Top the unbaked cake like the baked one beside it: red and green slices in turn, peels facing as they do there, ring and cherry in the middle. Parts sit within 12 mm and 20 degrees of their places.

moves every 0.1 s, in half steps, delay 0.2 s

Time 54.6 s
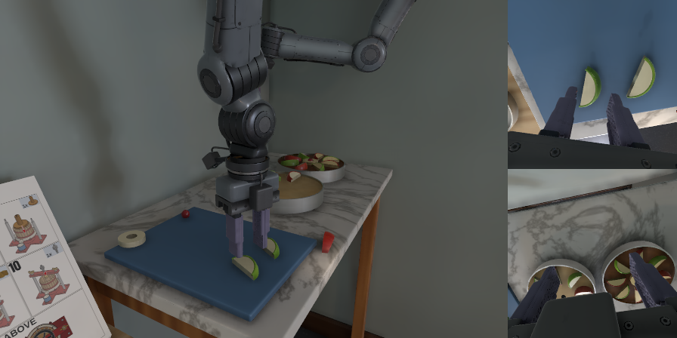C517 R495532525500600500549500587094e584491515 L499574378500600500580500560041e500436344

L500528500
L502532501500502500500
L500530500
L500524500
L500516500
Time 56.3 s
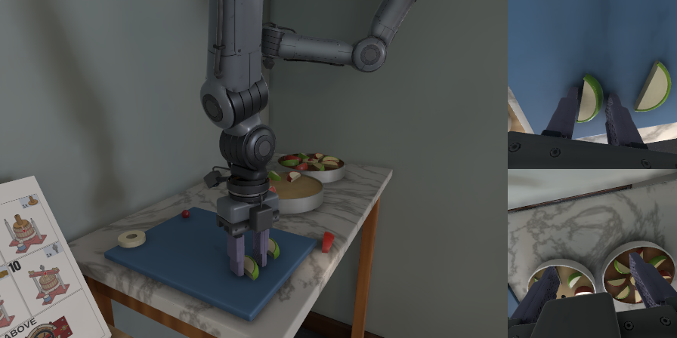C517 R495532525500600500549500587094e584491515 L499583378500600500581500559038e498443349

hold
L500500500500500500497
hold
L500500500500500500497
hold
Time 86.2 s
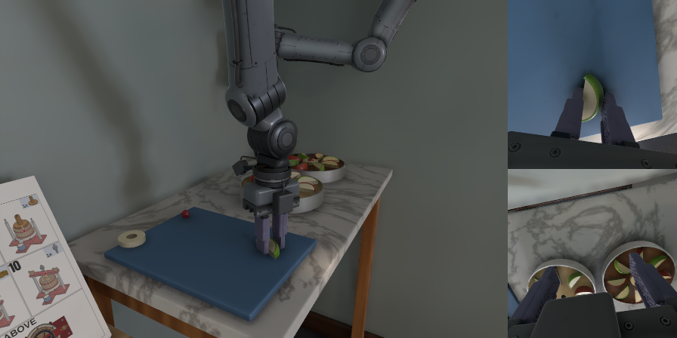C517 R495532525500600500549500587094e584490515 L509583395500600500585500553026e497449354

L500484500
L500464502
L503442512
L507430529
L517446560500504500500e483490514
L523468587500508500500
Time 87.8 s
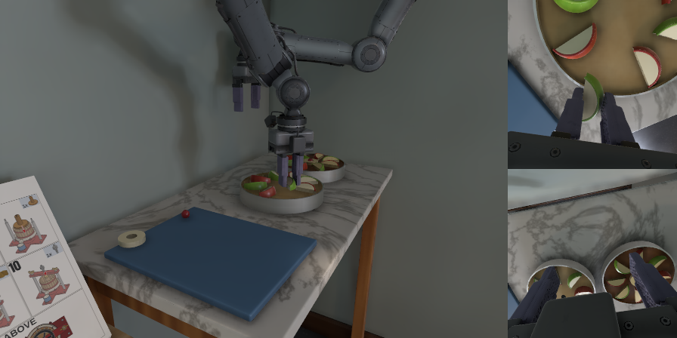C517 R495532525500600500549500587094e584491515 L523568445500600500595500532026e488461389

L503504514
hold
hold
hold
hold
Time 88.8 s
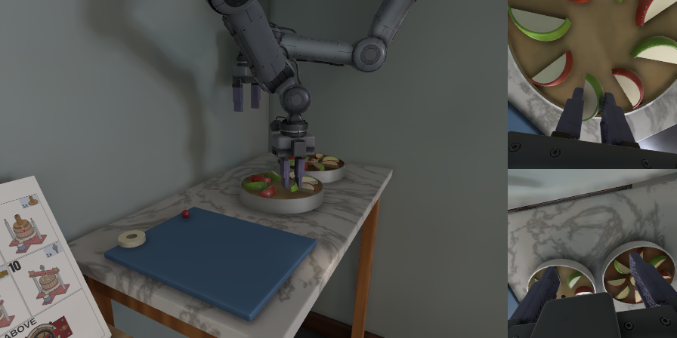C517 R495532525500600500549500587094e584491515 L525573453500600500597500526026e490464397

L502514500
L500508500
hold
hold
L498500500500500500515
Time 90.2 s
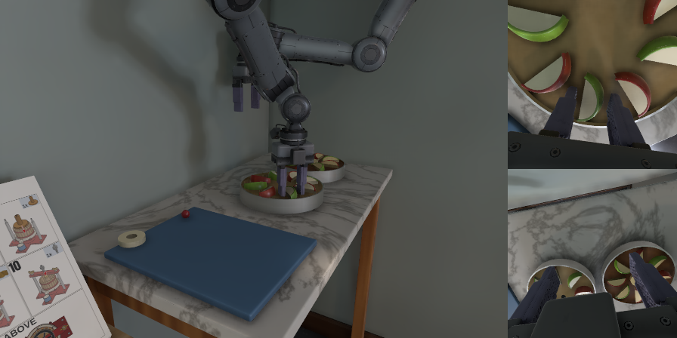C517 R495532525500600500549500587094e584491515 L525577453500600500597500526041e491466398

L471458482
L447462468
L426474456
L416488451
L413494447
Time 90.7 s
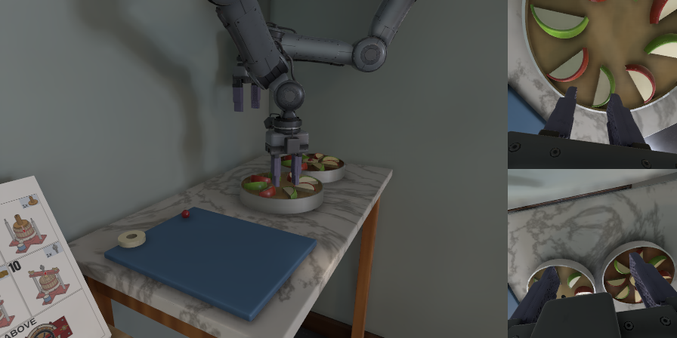C517 R495532525500600500549500587094e584491515 L519569449500600500597500526041e487460392

L411496448
L411498448
L411500448
L413500447
L413502447
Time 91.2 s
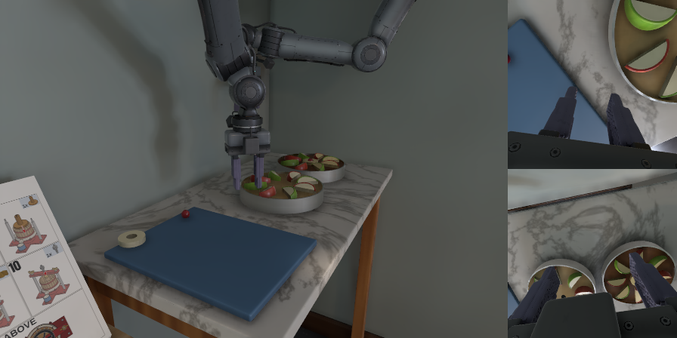C517 R495532525500600500549500587094e584491515 L495567435500600500597500526041e485450378

L411504448
L413504447e497480488
L413504447
L411504448
L413504447
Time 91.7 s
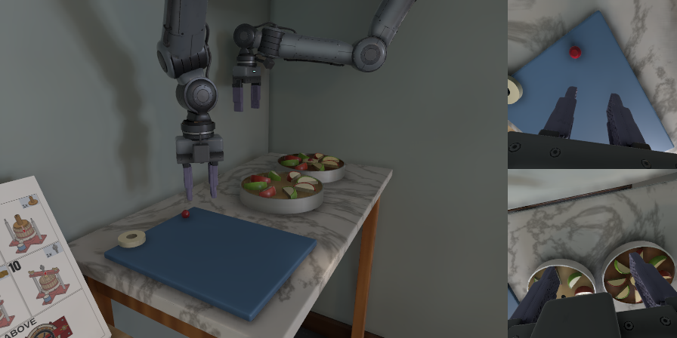C517 R495532525500600500549500587094e584490515 L470568420500600500597500526041e484444371

L413502449
L424502457
L438502464
L456502474
L473502482
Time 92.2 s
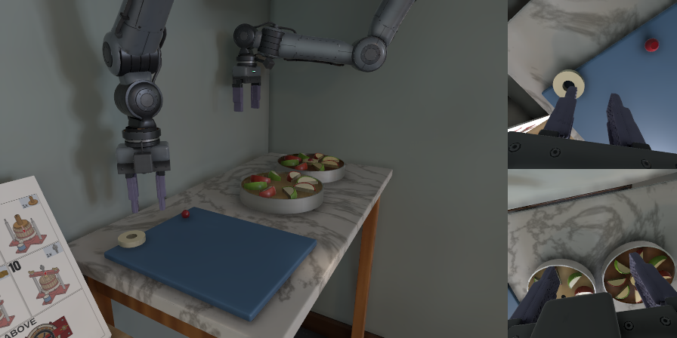C517 R495532525500600500549500587094e584490515 L447569406500600500597500526041e483443373

L488502493
hold
hold
L502510500500500500525
L500522500
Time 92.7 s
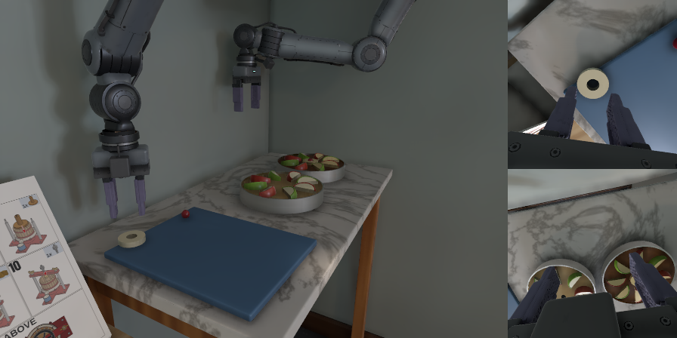C517 R495532525500600500549500587094e584490515 L440569402500600500597500526041e483444376

L500528502
L500530502
L500530500
L502530500
L500532500
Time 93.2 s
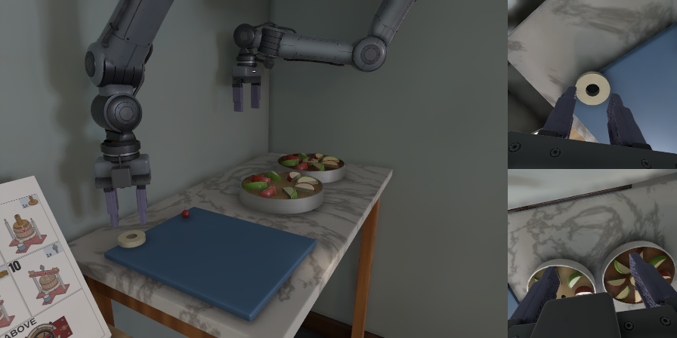C517 R495532525500600500549500587094e584490515 L440575402500600500597500526049e483448380

L500530500
L500522502
L500514500
L500508500
hold
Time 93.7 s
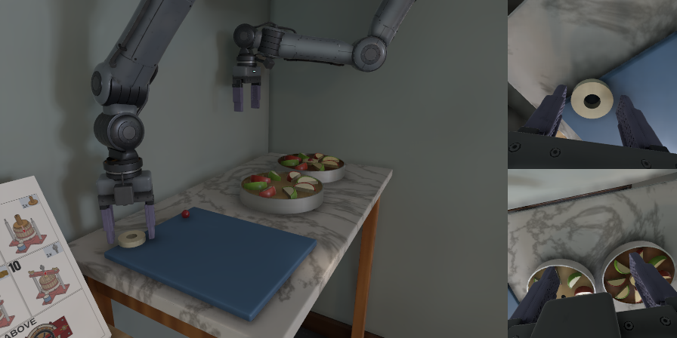C517 R495532525500600500549500587094e584490515 L440582402500600500597500526066e485455386

hold
hold
L500500500500498500497
L500500500500498500496
L500500500500500500500
hold
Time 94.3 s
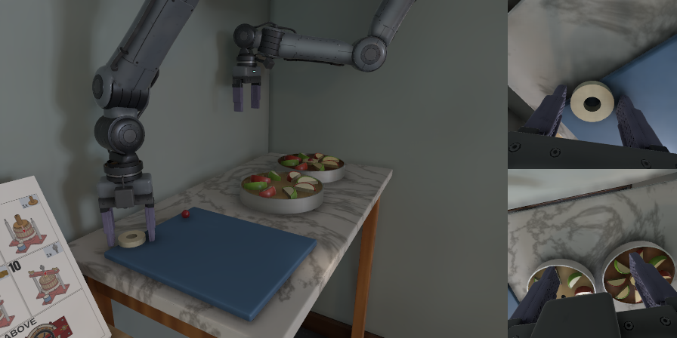C517 R495532525500600500549500587094e584490515 L440584402500600500596500527066e486456387

hold
L500500500500500500497
hold
L500500500500500500497
hold
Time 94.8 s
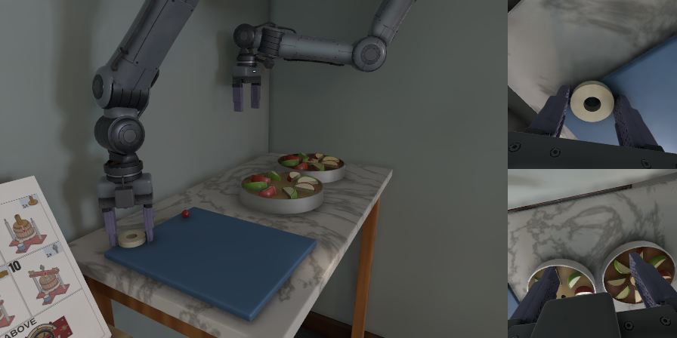C517 R495532525500600500549500587094e584490515 L440584402500600500596500526059e486456387

L500500500500500500497
hold
L500500500500500500497
hold
L500500500500500500497
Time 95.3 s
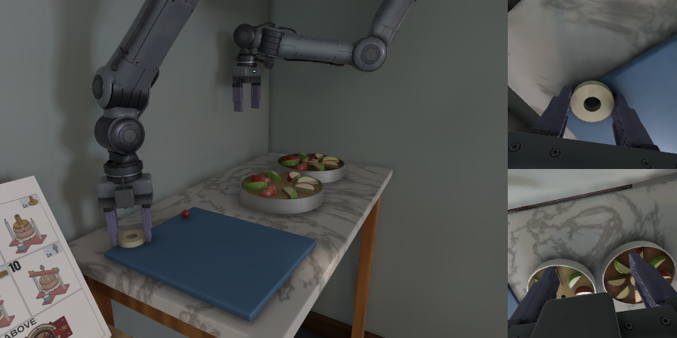C517 R495532525500600500549500587094e584490515 L440584402500600500596500526050e486456387

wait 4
L500482500
L502462501
L508442506
L523432519
L547446540500496500500
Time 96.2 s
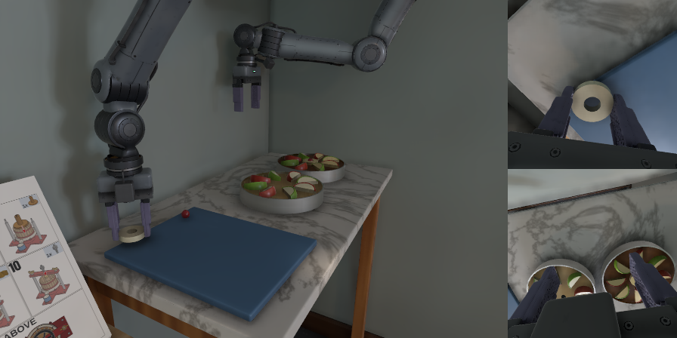C517 R495532525500600500549500587094e584490515 L440579402500600500596500526048e484452383

L568468558500492500500
L578488567500490498500
L576496566500486500500
L578500567502484500500e498508511
L580502567501484498500
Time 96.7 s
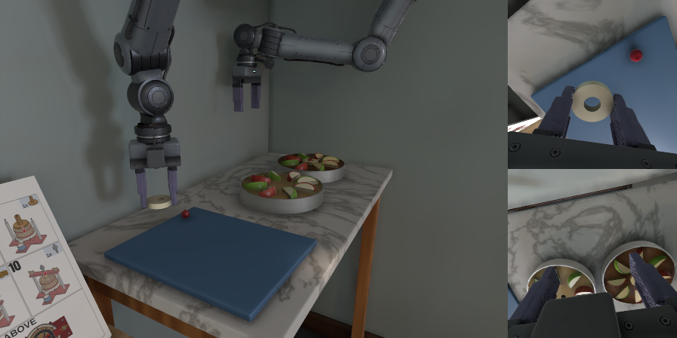C517 R495532525500600500549500587094e584490515 L454567414500600499595500531048e484443373

L576500568500484500500
L578502567500484500500
L578502565500484498500
L578500565500484498500
L578498567500484500500
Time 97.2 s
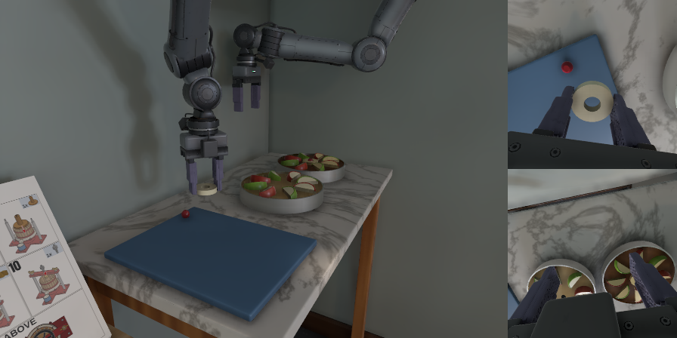C517 R495532525500600500549500587094e584490515 L476568433500600500589500546048e484448378

L580500567500484500500
L578500567500484500500
L576502566500484500500
L576502568500484500500
L576504566500484500500
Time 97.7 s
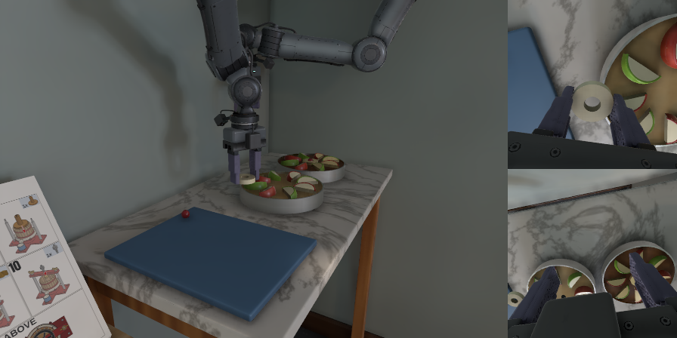C517 R495532525500600500549500587094e584490515 L498567451500600500581500559048e485457390

L565508556500484500500
L555510546500486500500
L539510532500488500500
L526508521500492500500e510510524
L510504508500496500500
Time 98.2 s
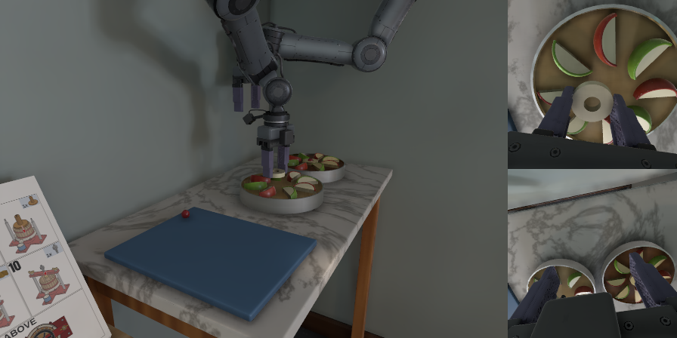C517 R495532525500600500549500587094e584490515 L516569468500600500571500571048e491466405

L501500504
hold
hold
L500512500
L500524500
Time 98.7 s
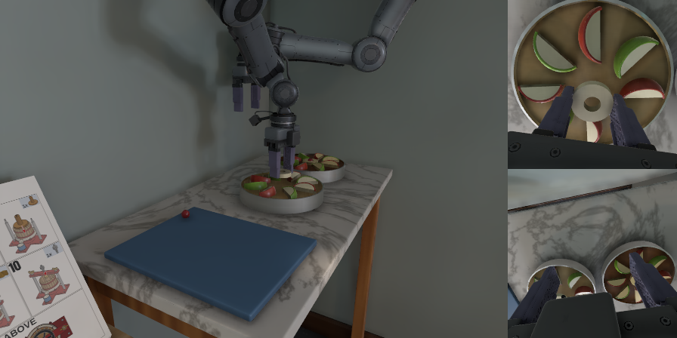C517 R495532525500600500549500587094e584490515 L520570470500600500568500573048e493468409

L500528500
L500526500
L500522498
L500516500
hold
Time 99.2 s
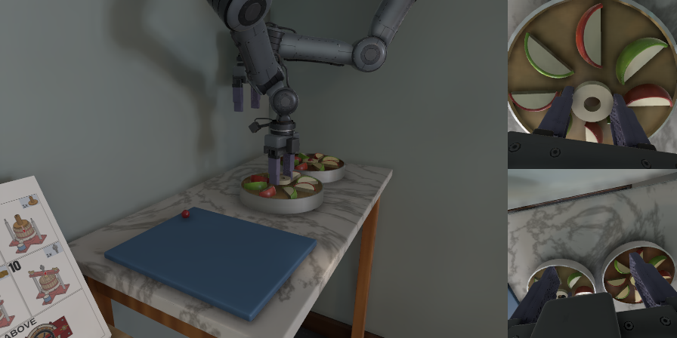C517 R495532525500600500549500587094e584490515 L520576470500600500568500573048e494470410

L500502500
hold
hold
L500500500500500500508
hold
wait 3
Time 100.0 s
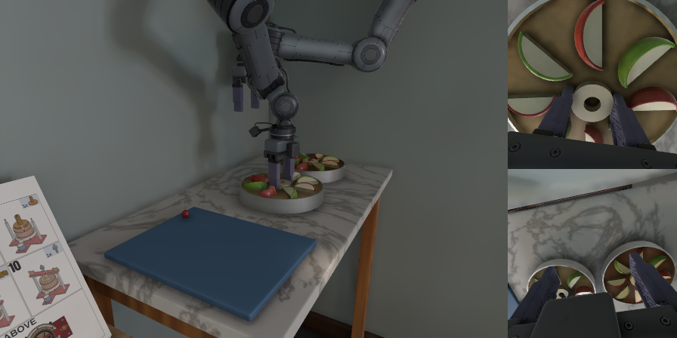C517 R495532525500600500549500587094e584490515 L520578470500600500568500573048e495470410

hold
hold
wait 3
L500482500
L495464497
L473456482
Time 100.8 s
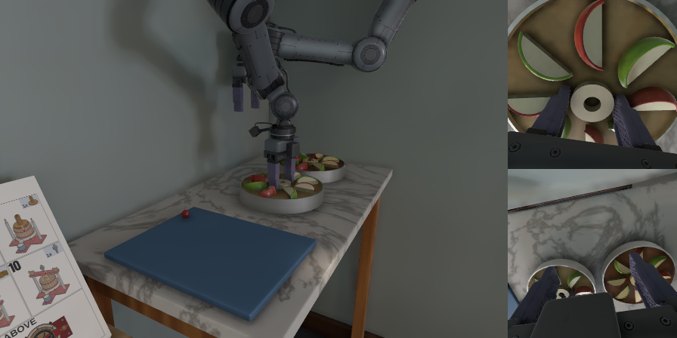C517 R495532525500600500549500587094e584490515 L520578470500600500568500573056e495470410

L450458465
L433470453
L426484448
L423494447
L423498447
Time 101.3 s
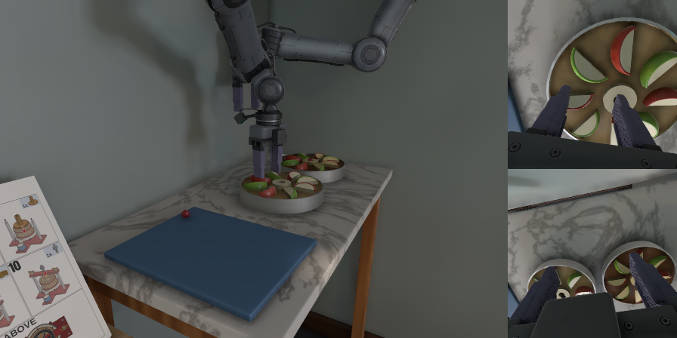C517 R495532525500600500549500587094e584490515 L508568462500600500568500573056e489463401

L423502447
L421506447
L421512445
L423514447
L425516446
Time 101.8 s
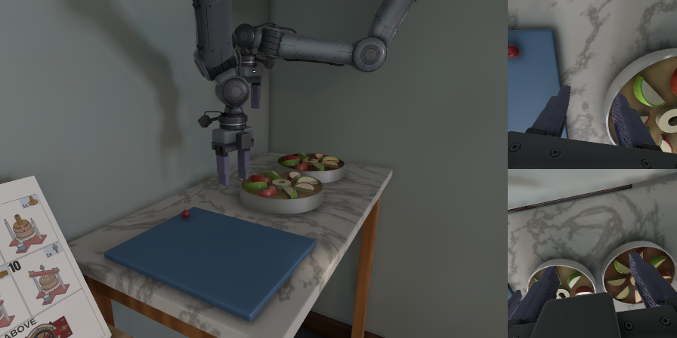C517 R495532525500600500549500587094e584490515 L486568447500600500568500573056e485456387

L426518448
L431516453
L443512460
L458508473
L475506481
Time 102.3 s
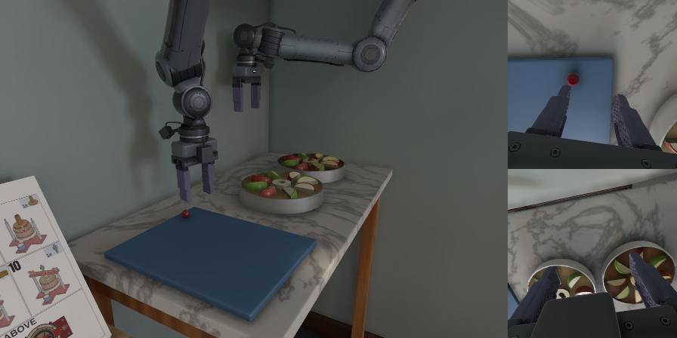C517 R495532525500600500549500587094e584490515 L466572433500600500568500573056e485453382

L488504493
L497502497
hold
hold
L500514500500500500497
L500526500500500500496
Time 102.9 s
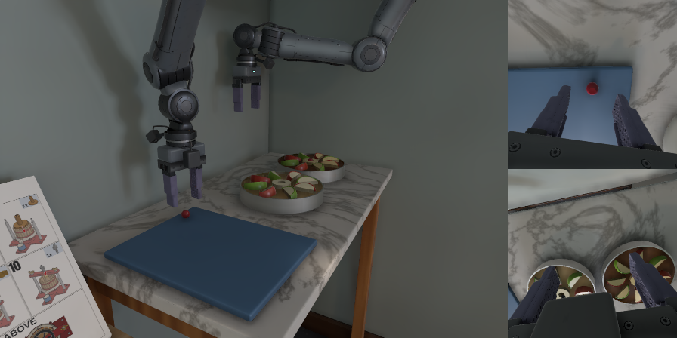C517 R495532525500600500549500587094e584490515 L461574430500600500568500573056e485452382

L502532501
L500530502
L500524500
L498514500500500500497
L500506500
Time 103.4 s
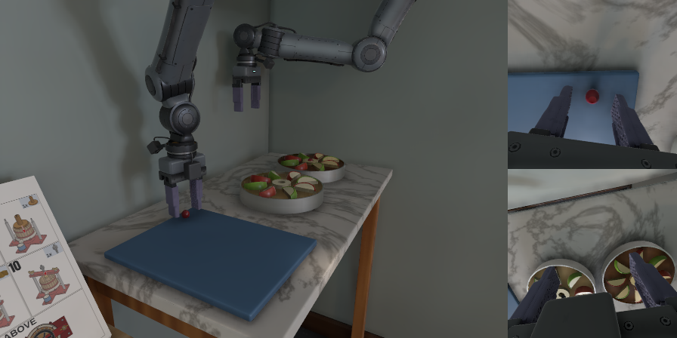C517 R495532525500600500549500587094e584490515 L462581430500600500568500573052e486456385

L500502500500500500497
hold
L500500500500500500497
hold
L500500500500500500497
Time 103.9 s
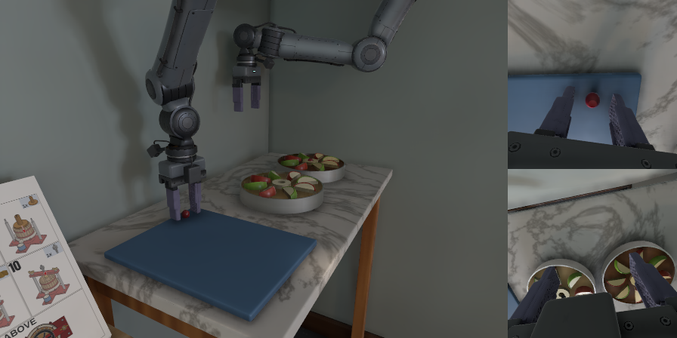C517 R495532525500600500549500587094e584490515 L461582430500600500568500573043e487457386

hold
L500500500500500500497
hold
L500500500500500500497
hold
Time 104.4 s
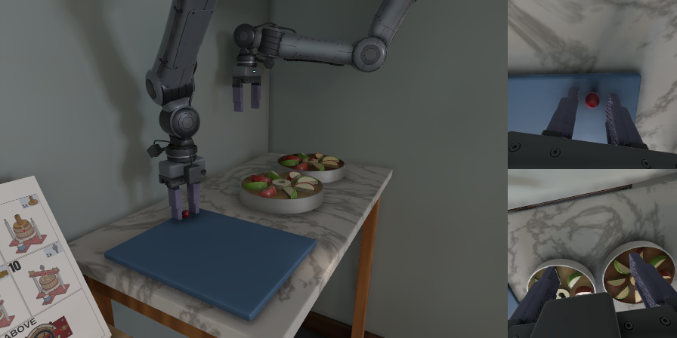C517 R495532525500600500549500587094e584490515 L461582430500600500568500573037e487457386

L500500500500500500497
hold
L500500500500500500497
hold
L500500500500500500497
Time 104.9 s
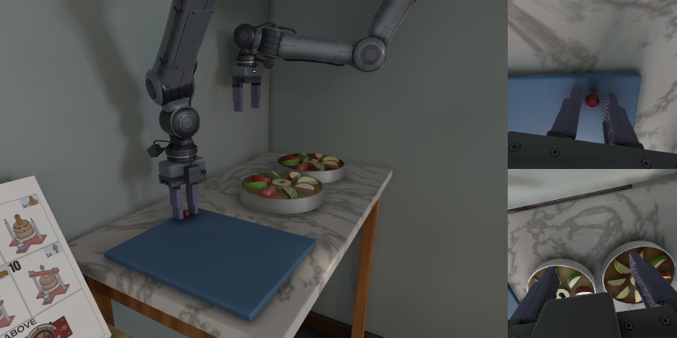C517 R495532525500600500549500587094e584490515 L461582430500600500568500573028e487457386

hold
L500500500500500500497
hold
L500500500500500500497
hold
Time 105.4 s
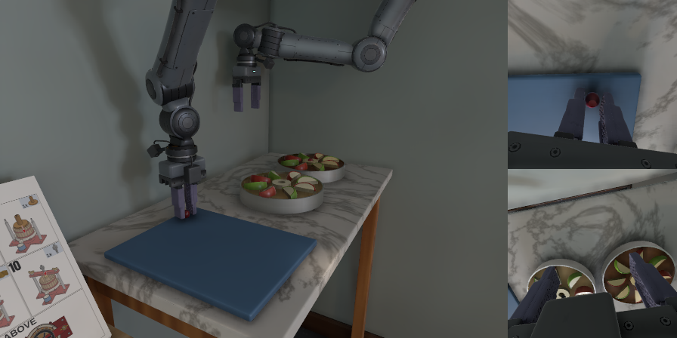C517 R495532525500600500549500587094e584490515 L461582430500600500568500573022e487457386

L500500500500500500497
hold
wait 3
L500482500
L502462501e489472480
L510442506e485462473
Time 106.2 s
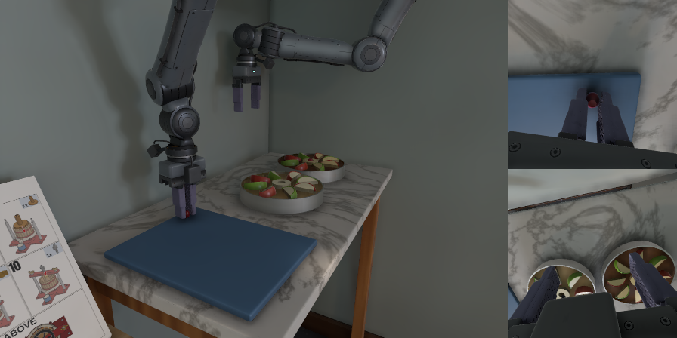C517 R495532525500600500549500587094e584490515 L462582430500600500568500573018e487457386

L525432517
L549446533
L572470550500500500500
L585488560
L587496559
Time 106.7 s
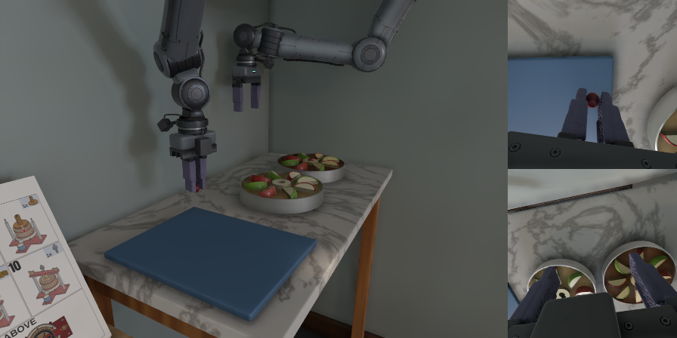C517 R495532524500600500549500587094e584490515 L469567435500600500568500573018e484450380

L585500560
L584502558
L586502557
L584500558
L584502558
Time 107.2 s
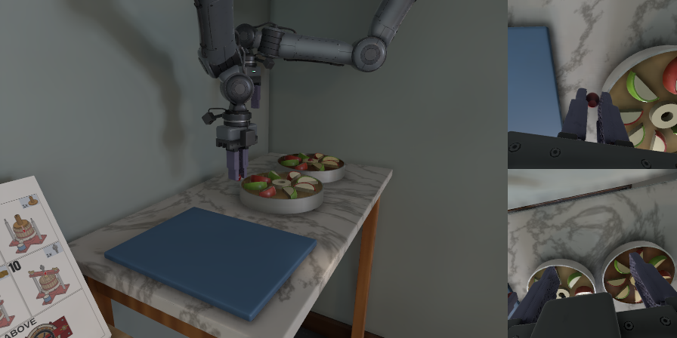C517 R495532525500600500549500587094e584490515 L493566452500600500568500573018e485456388

L582504556
L574508550
L559510541
L540510529
L527508518
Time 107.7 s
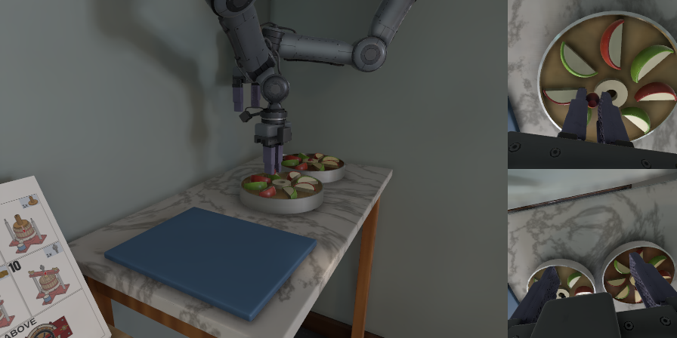C517 R495532525500600500549500587094e584490515 L515567467500600500568500573018e490464403

L512504507
L502502501
hold
hold
L500510500
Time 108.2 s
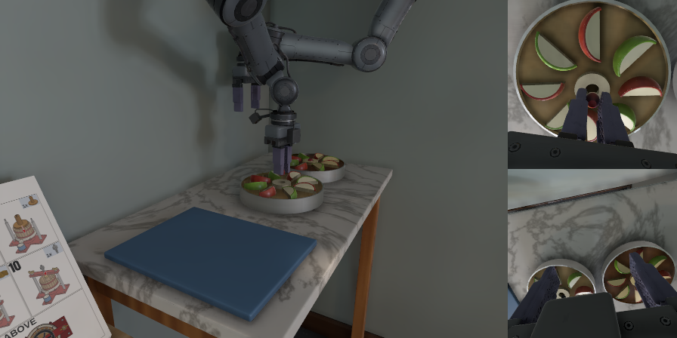C517 R495532525500600500549500587094e584490515 L520569470500600500568500573018e493468408

L498520500
L500522500e502502508
L500520500
L500518500
L501514498
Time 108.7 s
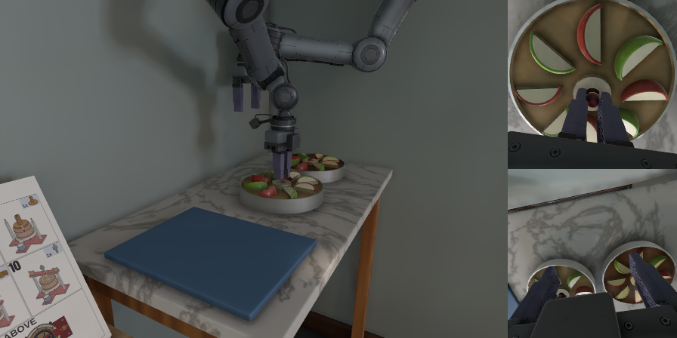C517 R495532525500600500549500587094e584490515 L520573470500600500568500573018e493468409

L500508500
hold
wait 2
L500500500500500500510
hold
hold
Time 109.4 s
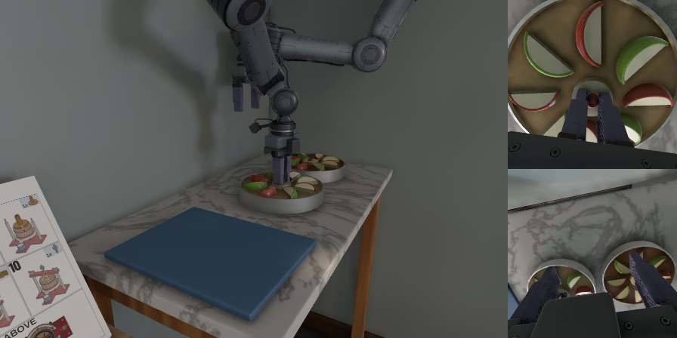C517 R495532525500600500549500587094e584491515 L520575470500600500568500573018e494469410

hold
hold
hold
L500482500500500500540
L500462500500500500540
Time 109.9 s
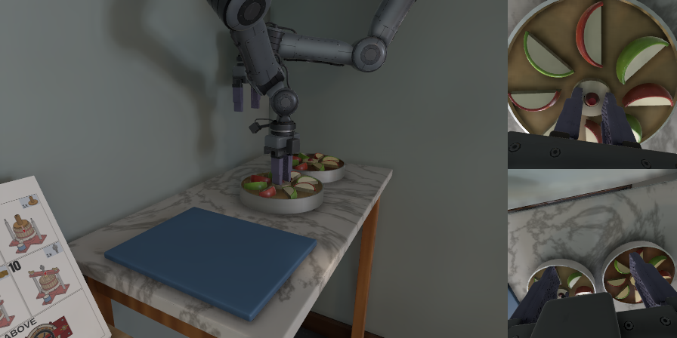C517 R495532525500600500549500587094e584491515 L520575470500600500568500573028e494469410

L498446500500500500540
L500436500500500500538
L500432500
L500434498
L498442500e478468510
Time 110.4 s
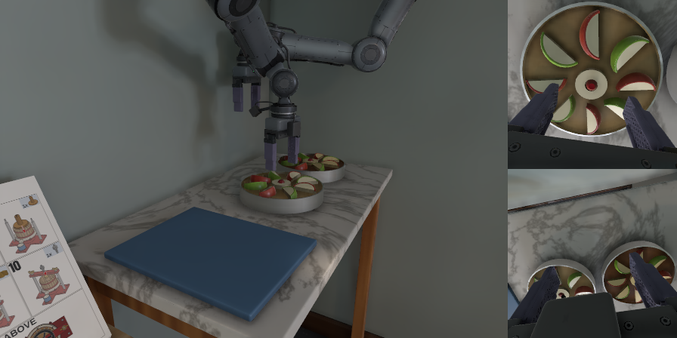C517 R495532525500600500549500587094e584491515 L520562470500600500568500573092e491465408

L500454500e477462516
L500474500e486476512
hold
hold
hold
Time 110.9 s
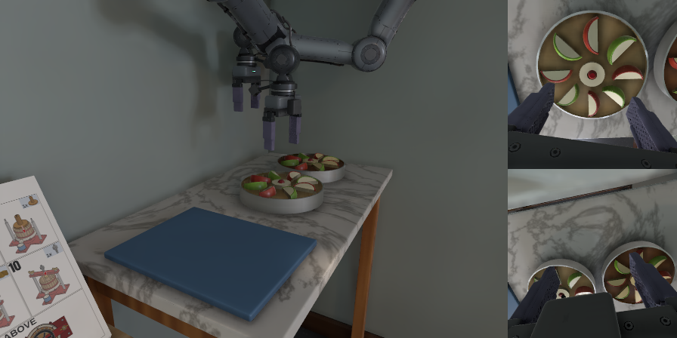C517 R495532525500600500549500587094e584490515 L520550470500600500568500573094e485458409

hold
hold
hold
hold
hold
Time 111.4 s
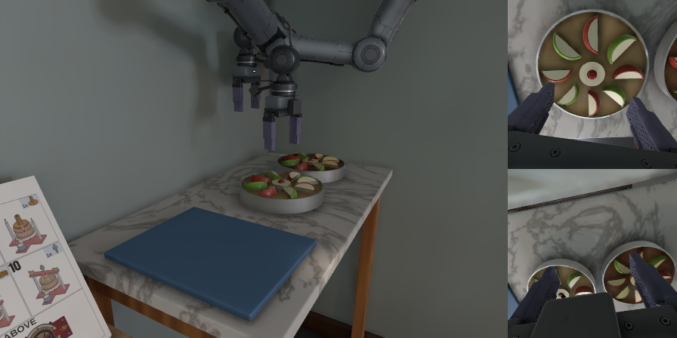C517 R495532525500600500549500587094e584490515 L520550470500600500568500573094e485458409

hold
hold
hold
hold
hold
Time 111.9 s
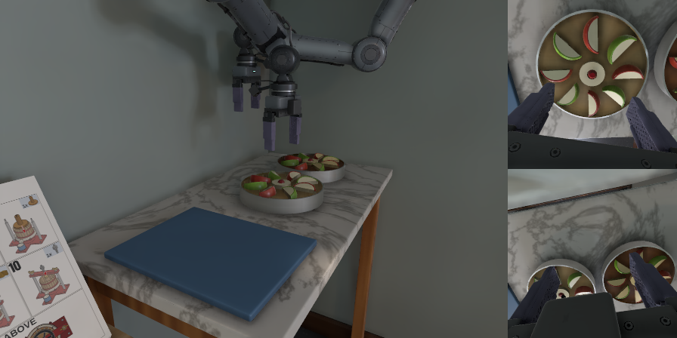C517 R495532525500600500549500587094e584490515 L520550470500600500568500573094e485458409

done
